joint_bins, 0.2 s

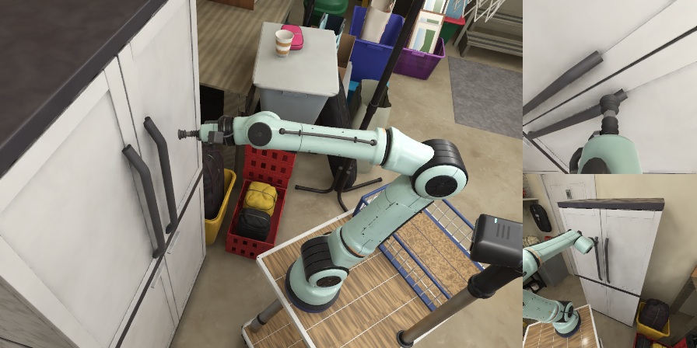R joints 25 -26 -16 119 31 10 75, 532 -387 1477, 83 -52 -21, -5 -44 90, 40. Camera 727 200 2093, -39 -50 -77, -86 50 10

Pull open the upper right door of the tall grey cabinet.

104 136 100 122 115 100 101 255
